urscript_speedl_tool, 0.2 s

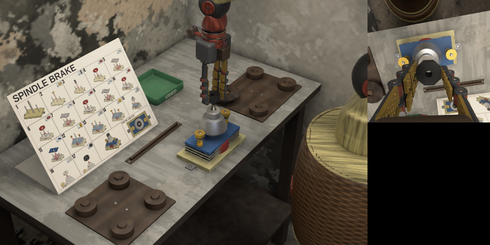R 74 873 1351, 0 100 0, -70 0 -72, 43. Base. Camera 1072, 0 58 81, 100 1 0

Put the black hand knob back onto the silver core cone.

speedl(in_tool([0.001, -0.011, 0.019, -0.01, 0.00, -0.02]), a=5)
rq_move(191)
set_base([0.000, 0.000, 0.00])
